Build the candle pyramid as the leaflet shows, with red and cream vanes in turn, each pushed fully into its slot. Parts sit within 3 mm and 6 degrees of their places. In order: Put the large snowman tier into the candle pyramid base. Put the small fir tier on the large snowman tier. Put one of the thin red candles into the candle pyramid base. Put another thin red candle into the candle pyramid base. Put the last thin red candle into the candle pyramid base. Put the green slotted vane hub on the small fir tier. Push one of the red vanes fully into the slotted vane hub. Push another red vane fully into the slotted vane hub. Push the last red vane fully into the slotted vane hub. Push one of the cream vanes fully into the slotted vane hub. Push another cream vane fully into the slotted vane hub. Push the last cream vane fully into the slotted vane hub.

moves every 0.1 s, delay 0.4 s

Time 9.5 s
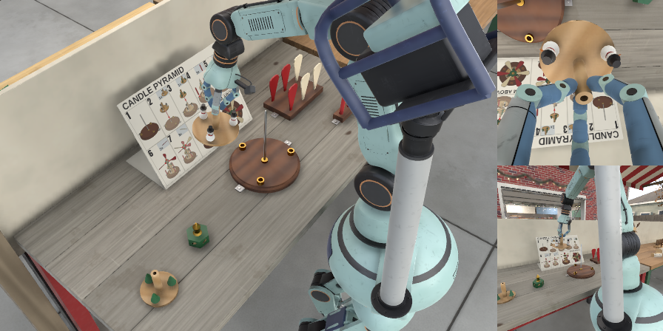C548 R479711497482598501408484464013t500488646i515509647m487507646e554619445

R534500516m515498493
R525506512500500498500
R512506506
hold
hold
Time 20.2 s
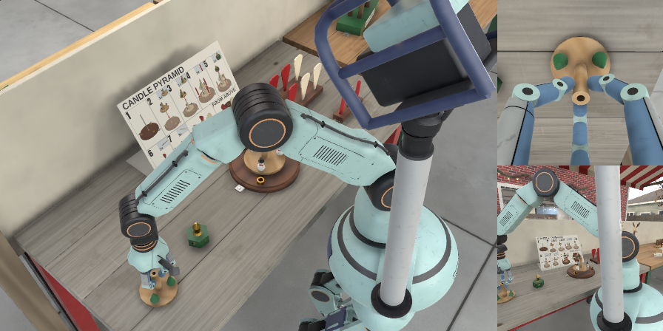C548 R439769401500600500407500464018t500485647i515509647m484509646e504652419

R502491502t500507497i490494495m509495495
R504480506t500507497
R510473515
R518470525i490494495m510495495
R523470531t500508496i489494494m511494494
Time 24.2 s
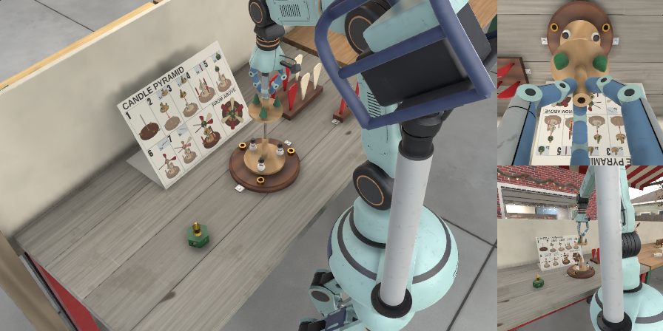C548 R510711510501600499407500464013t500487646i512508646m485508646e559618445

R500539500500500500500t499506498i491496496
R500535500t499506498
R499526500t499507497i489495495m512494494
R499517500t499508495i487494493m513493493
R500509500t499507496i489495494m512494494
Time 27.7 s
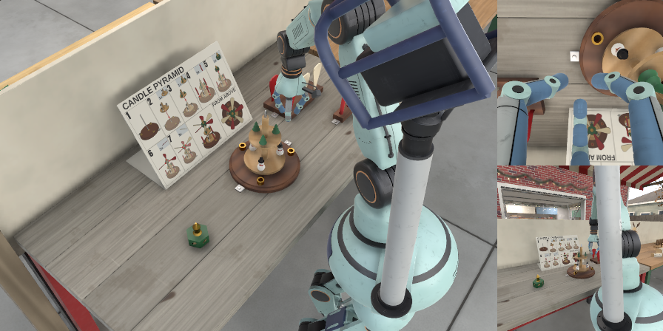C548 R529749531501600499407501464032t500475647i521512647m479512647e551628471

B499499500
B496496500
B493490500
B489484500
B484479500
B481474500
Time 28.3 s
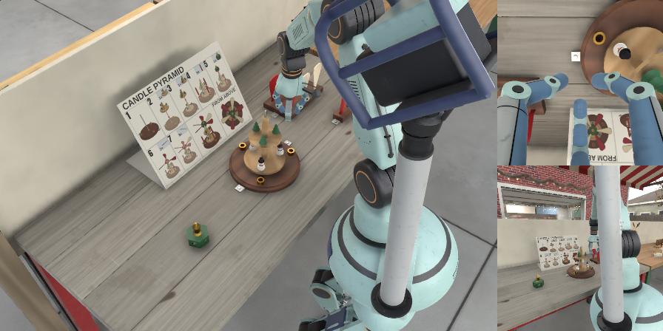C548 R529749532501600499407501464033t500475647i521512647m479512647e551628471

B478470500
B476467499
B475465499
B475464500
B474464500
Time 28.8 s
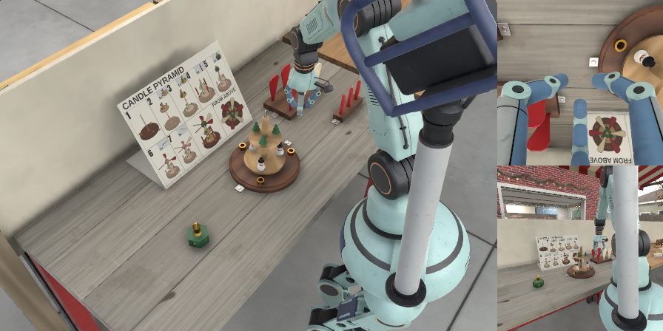C548 R538749538501600499407501464033t500475647i521512647m479512647e561628477

B475467500
B477469500
B480471500
B482474499
B485480499
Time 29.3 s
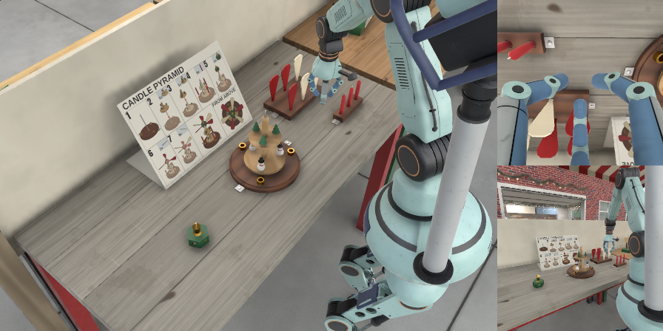C548 R560749553501600499407501464033t500475647i521512647m479512647e580628491

B489485500
B494491500
hold
hold
hold
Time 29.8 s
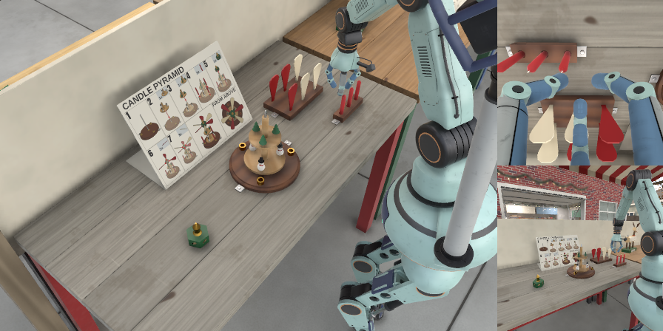C548 R574749563501600499407501464033t500475647i521512647m479512647e595628501

hold
hold
hold
hold
R501501500
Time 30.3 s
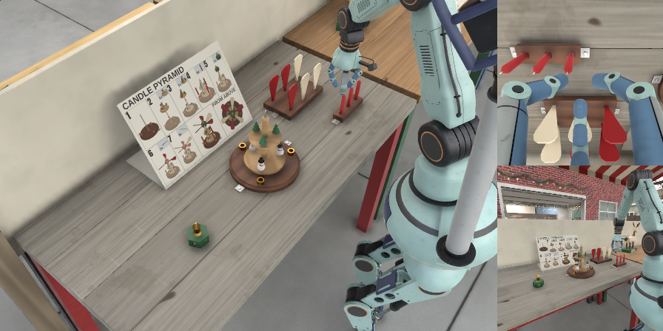C548 R575749563501600499407501464033t500475647i521512647m479512647e597628503

R504504504
R507507508
R507508508
R506508506500500501500
R504505504
hold
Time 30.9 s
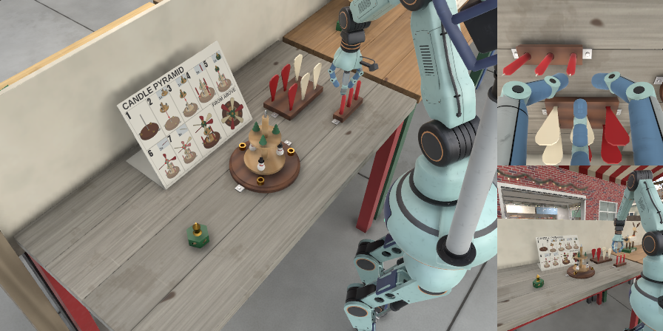C548 R576750565501600499407501464033t500475647i521512647m479512647e597629504

hold
hold
R499513499
R499525500t500506500i495497500m505497500
R499528500501500500500
R500523500t500506500i495497500m505497500
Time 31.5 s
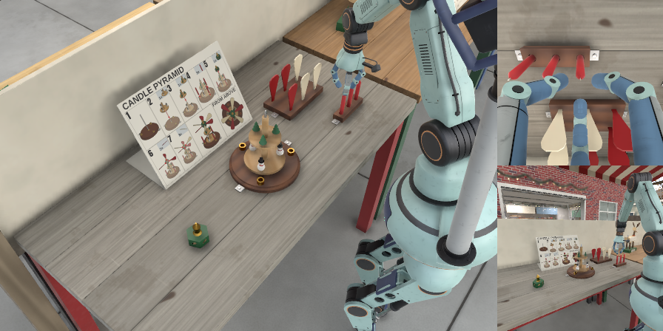C548 R578753567500600499407500464033t500475647i521512647m479512647e598630507

R501513500t500506500i495497500m505497500
Rt500506500i495497500m505497500
R500500500t500506500i495497500m505497500
Rt500506499i494497499m505497499
Rt500502499i497498499m506497499
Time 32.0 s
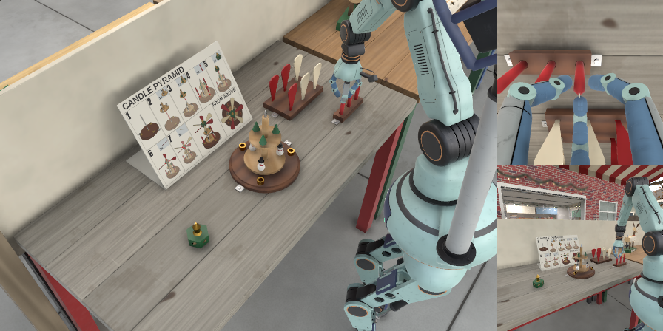C548 R578764567500600500407500464022t500481647i517510647m483510647e595635512

Rt500505497i492495496m507495496
Rt500514492i482489488m518489488
Rt500522487i472484479m526485479
Rt500523486i471484477m528484478
Rm527485479
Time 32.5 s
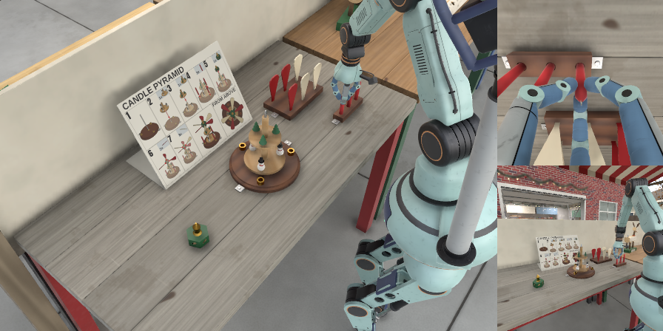C548 R578765567500600500407500464011t500488647i512507648m488507647e595635513

R500498500
R500487500
R498477498
R493478493
R487486486
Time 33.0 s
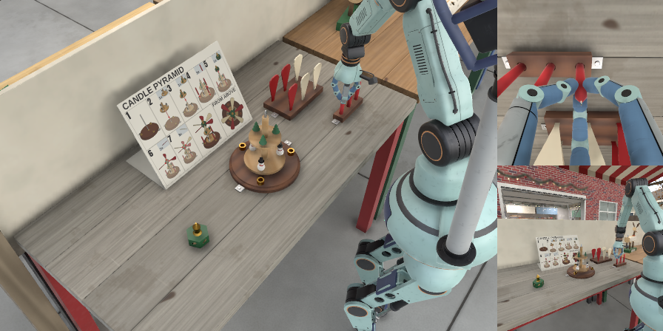C548 R578765567500600500407500464007t500489646i511506647m490506646e595635513

R477492476
R469495468
R465496463
R464498463
R464498462
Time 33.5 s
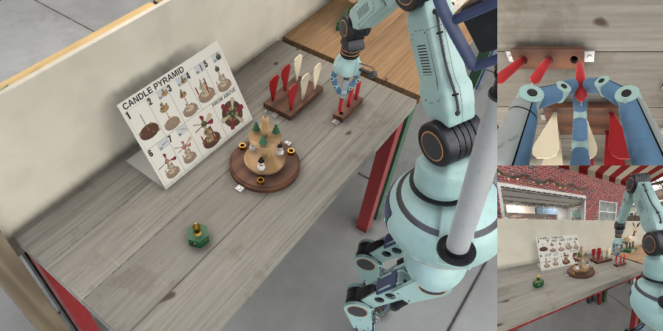C548 R576757565500600500407500464007t500489646i511506647m490506646e596631506

R463498462
R463498461
R463499461
R464499462
R465500465
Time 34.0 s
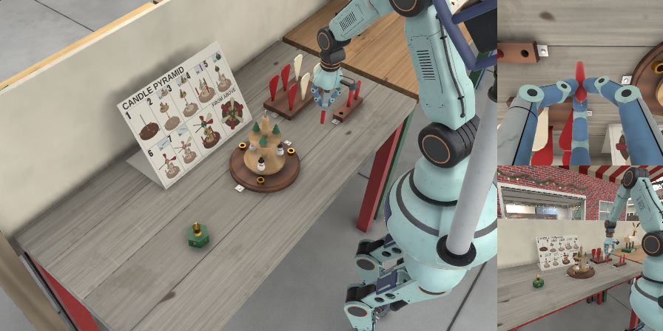C548 R557754545501600501407501464007t500489646i511506647m490506646e590627495

R470502470
R478504476
R488503487499500500500
R496501496
hold
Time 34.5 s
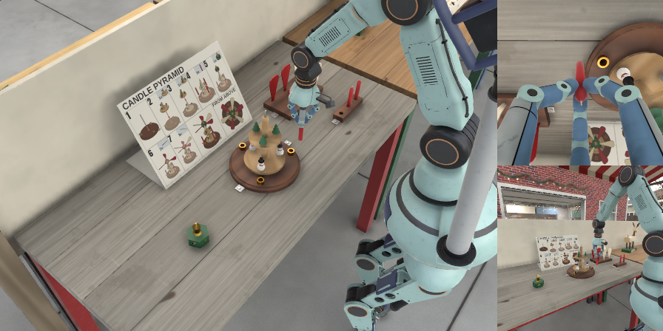C548 R537754524501600501407501464007t500489646i511506647m490506646e584627487

hold
R501506501
R500512501
R500515500
R500514500
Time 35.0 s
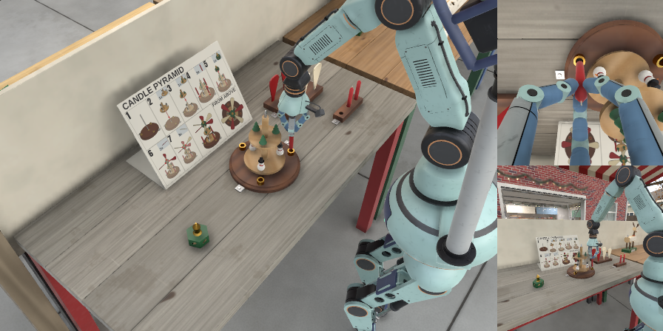C548 R531755518501600500407501464007t500489646i511506647m490506646e581628486

R500509500
hold
Ri472483477
hold
hold
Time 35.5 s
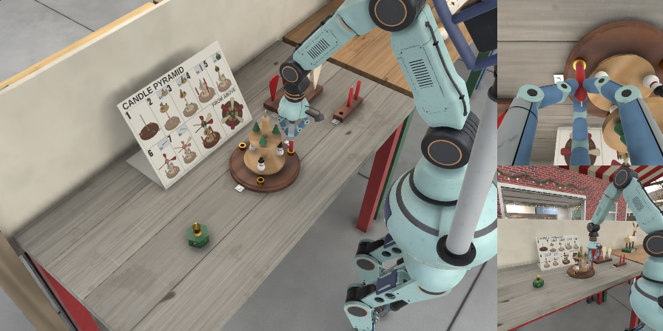C548 R531759518501600500407501464007t500489646i511506646m490506646e578631488

R501505501
R502507501
R502506501
R501505500t500516491i478487485m521489486
R500502500t500506497i492495496m508496496
R500499500t500499500i501500500m499500500
R500498500t500497500i502501500m497501500
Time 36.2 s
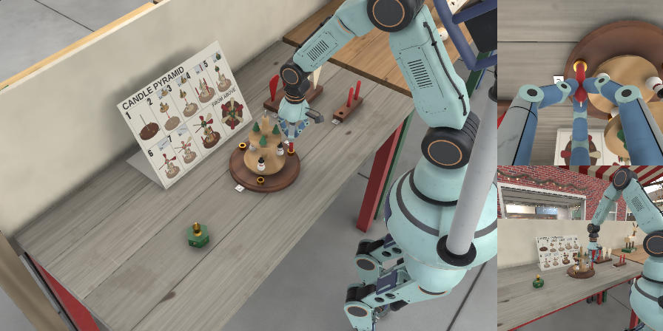C548 R531761518501600500407501464007t500489646i511506646m490506646e578631488

Rt500495500i504502500m496502500
Rt500488500i510506500m490506500
Ri509505500
Rt500493500i506503500m494504500
Ri502501500
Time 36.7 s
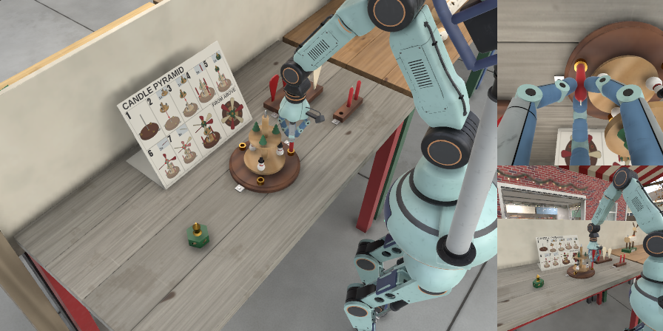C548 R532761518501600500407501464012t500487646i513507647m488507647e578631488

R500492500
R500479500
R506473506500503500500
R514477515500507500500
R524485525500512500500
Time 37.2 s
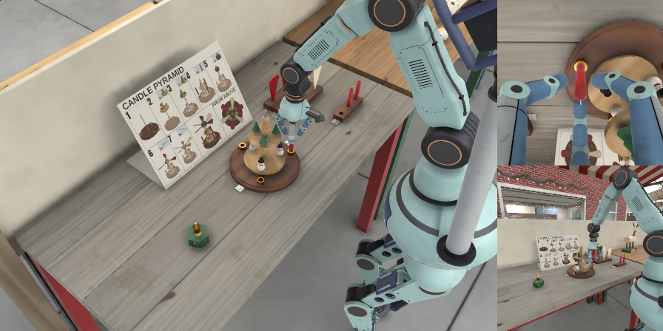C548 R532761518501600500407501464033t500475646i521512647m479512646e578631488

R532492534500516500500
R536496538500518500500
R535498538500519500500
R534500537500519499500
R533501536500519499500
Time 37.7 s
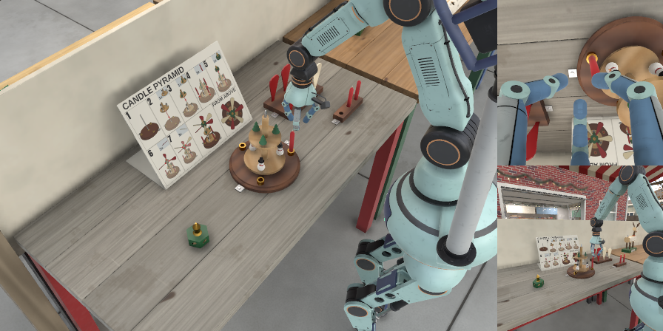C548 R537750524501600500403501474033t500475646i521512647m479512646e586626486

R533501536501519500500
R533501536501519500500
R533502536500520499500
R533503536500519499500
R535503538501519499500
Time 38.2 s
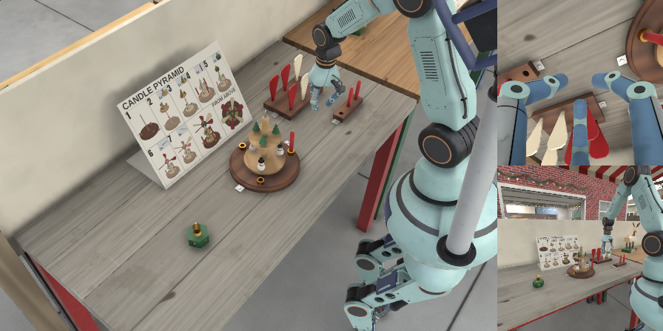C548 R556749544500600499400500509033t500475646i521512647m479512646e592626493

R536504538501519500500
R532506534501516500500
R526508528500513500500
R516507518500509499500
hold
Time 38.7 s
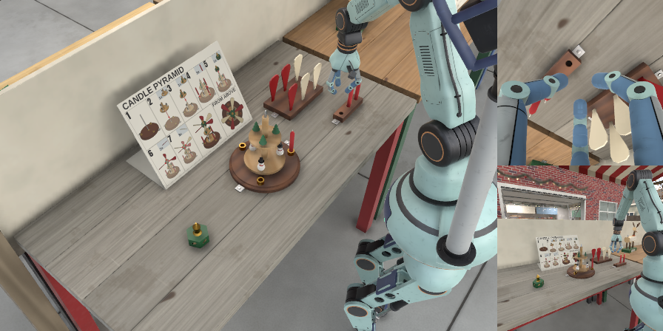C548 R575750564500600499410501544033t500475646i521512647m479512646e597629504

R500500501
hold
hold
R500508500
R500520500501500500500i499499500m501499500
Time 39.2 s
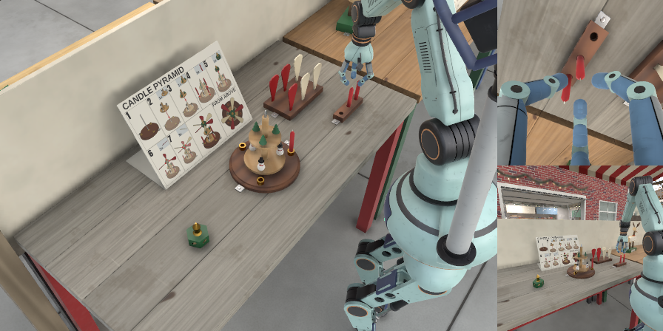C548 R586753577500600499421501562033t500475646i521512647m479512646e600633513

R500526500t500504500i495498500m504498500
R500525500
R501518499t500504500i495498500m504498500
R501507500t500504500i495497500m504497500
R500502500t500504500i495497500m504497500
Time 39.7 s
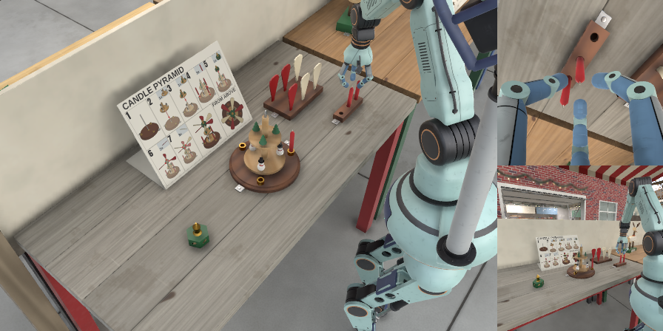C548 R586757577501600500421501562033t500475646i521512647m479512646e600634515

R500500500t500504500i495497500m504497500
Rt500504500i495497500m504498500
Rt500504500i495497500m504498500
Rt500504500i495497499m505498500
Rt500501500i498498499m502499499
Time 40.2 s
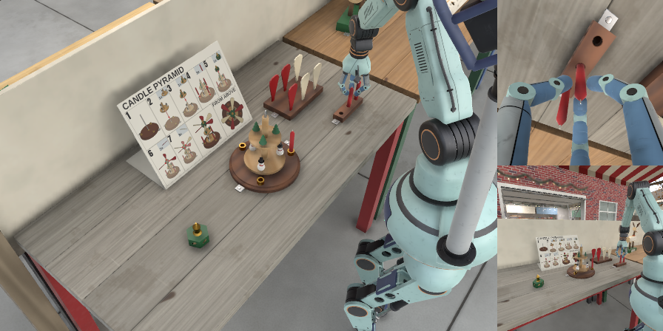C548 R586765577501600500421501562021t500481646i515509647m484509647e598638518

Rt500509495i487492491m513493492
Rt500517490i477486483m523487484
Rt500522486i472484477m528484478
R500492500t500521487m527484479
R500480500
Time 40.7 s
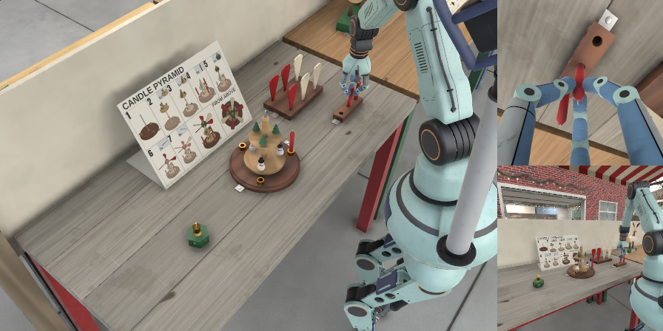C548 R586764576501600500421500562011t500485647i510506648m488507648e598638518

R496476498500501500500i474485479m526484479
R489482496500503500500
R477487492500505500500
R464489488500507500500
R456491484500509500500
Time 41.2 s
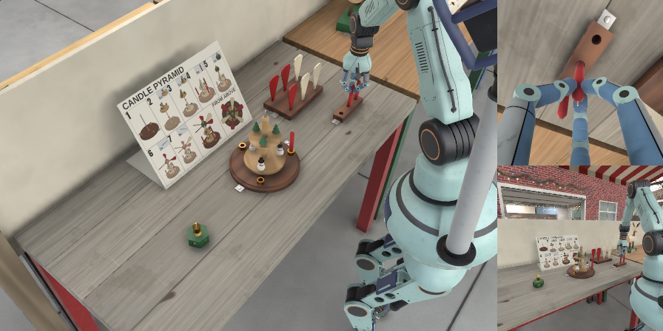C548 R586761577501600500421500562007t500487645i508505646m490506646e599636516

R452491482500510500500
R452492481499510501500
R453494480499511501500
R453494479500512501500
R452494478500512501500
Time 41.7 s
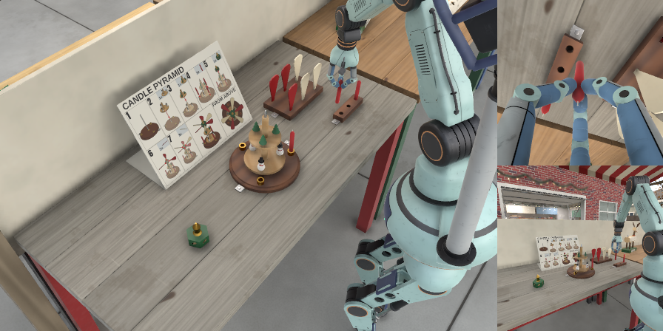C548 R574753572501600500427500569007t500487645i508505646m490506646e594633509

R452495477500512501500
R454496476499512500500
R454496476500512500500
R454497475500512501500
R455498474500513501500
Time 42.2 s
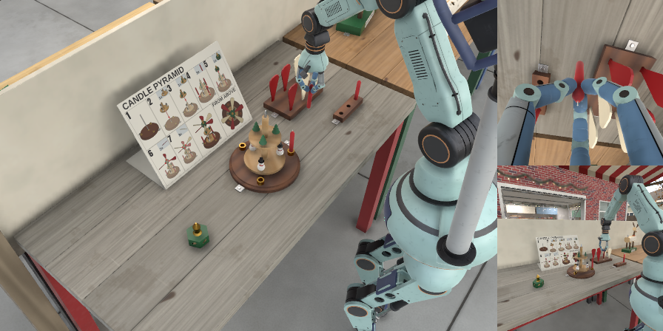C548 R546749561501600501445500583007t500487645i508505646m490506646e585633503

R456499472499513501500
R457500471499512501500
R457502469500512501500
R459505468500512501500
R462509467500512500500m526483479
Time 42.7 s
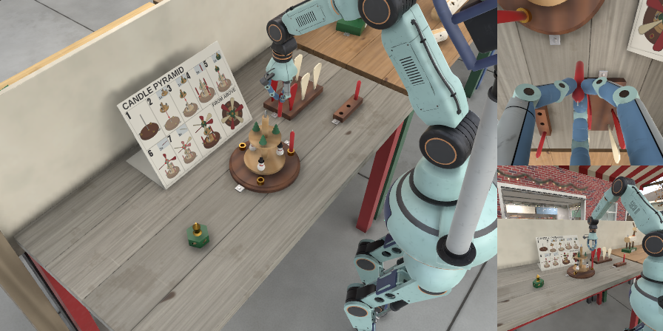C548 R523748549501600501463500593007t500487645i508505646m490506646e575637499

R469513473500510500500
R479517480500507501500
R489514488499504501500
hold
hold
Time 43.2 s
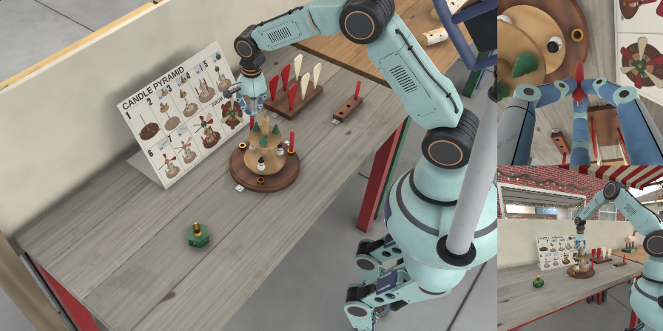C548 R498750530501600501488500599007t500487645i508505646m490506646e564643494

hold
hold
R501506501
R501513501
R501516500
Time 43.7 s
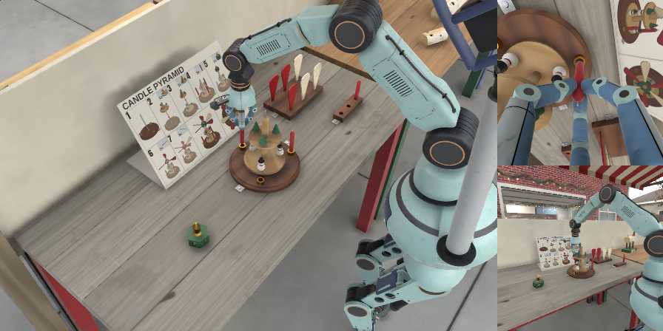C548 R492755525501600500495500600007t500487645i508505646m490506646e559647492

R500514500
R500509500
Ri474486480m525482479
hold
hold
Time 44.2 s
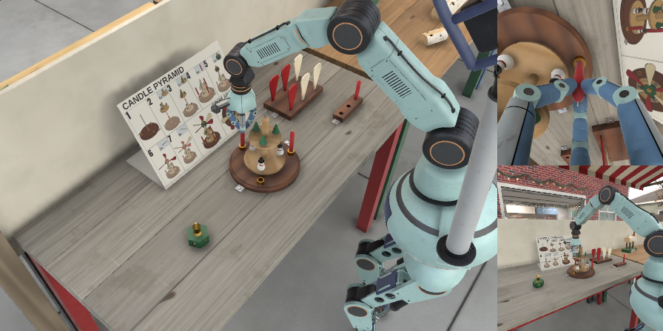C548 R492759525501600500495500600007t500487645i508505646m490506646e558649493

R499505500
R498508500
R498507500
Rt500516491i480489486m520486485
R500502500t500505497i493496496m507495496
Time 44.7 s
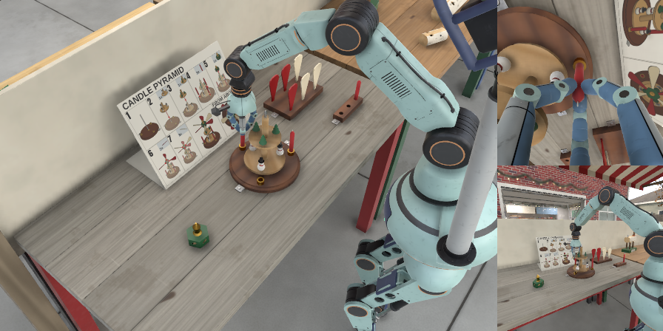C548 R492761525501600500495500600007t500487645i508505646m489506646e558650493

R500499500t500499500i501500500m499500500
R500499500t500497500i503502500m498501500
Rt500496500i504503500m496502500
Rt500489500i512507500m491506500
Rt500491501m491506500
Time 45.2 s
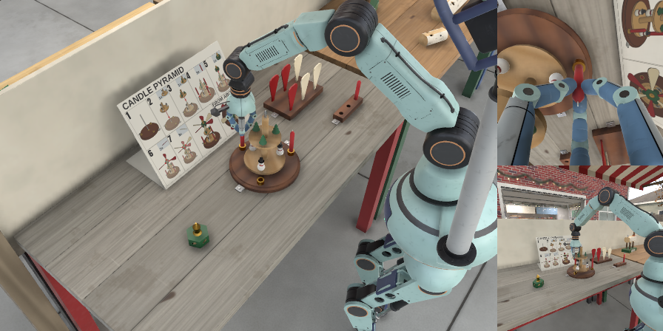C548 R492761525501600500495500600008t500486645i508505646m489506646e557650493

Rt500495501i508504501m494504501
hold
R500492500i501500500
R500479500
R503472504500499500500
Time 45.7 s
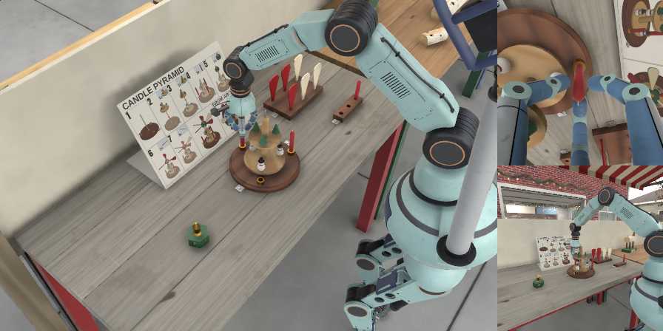C548 R492761525501600500495500600028t500476646i518511646m481511646e557650493

R508473509500498500500
R517478518500496500500
R526483527500494500500
R534488532500493500500
R538492533500492499500
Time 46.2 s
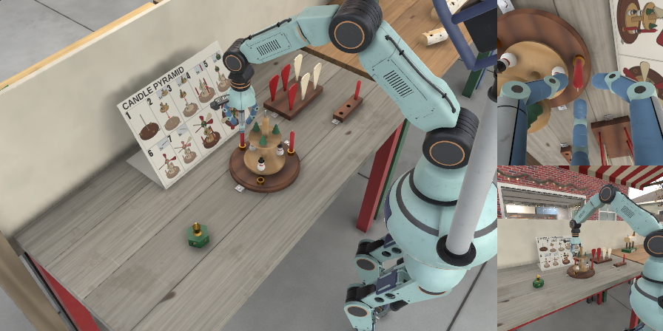C548 R492754525501600500494500600033t500475646i521512646m479512647e560647493

R540496533500491499500
R541498532500491500500
R542500531501491500500
R543501530501490499500
R543502529500490499500
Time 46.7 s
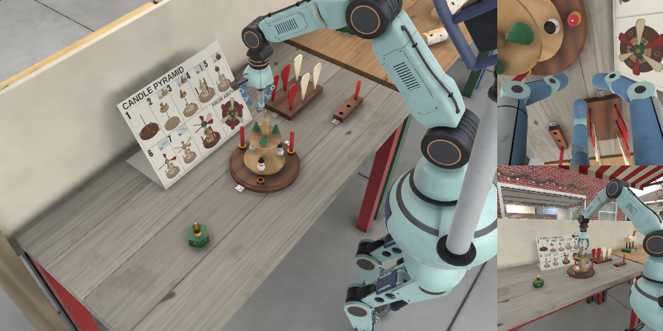C548 R507745539500600500483500599033t500475646i521512646m479512647e570640496

R544502527500490500500
R545503527500490500500
R544503526500490499500
R544504525500490499500
R545504524501491499500
